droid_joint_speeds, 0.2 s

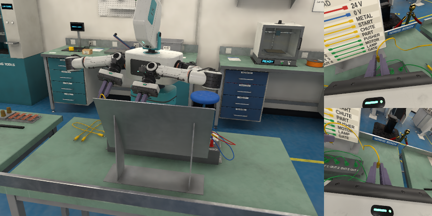R joints 93 29 -76 131 -128 101 74, 475 -62 234, 75 9 -65, 26 -95 17, 12. L joints 101 45 -89 133 -128 94 92, 502 164 218, 76 8 -64, 10 -99 0, 12. Torso joints 355. Base. Camera 1427 778 725, -82 -42 -39, -47 88 3

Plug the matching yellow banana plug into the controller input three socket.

[0.23, -0.25, -0.29, -0.11, 0.17, -0.04, 1.08, 1.00, 0.01, -0.01, 0.00, -0.01, 0.01, 0.00, 0.00, 1.00, -0.003, 0.000, 0.000, 0.00]
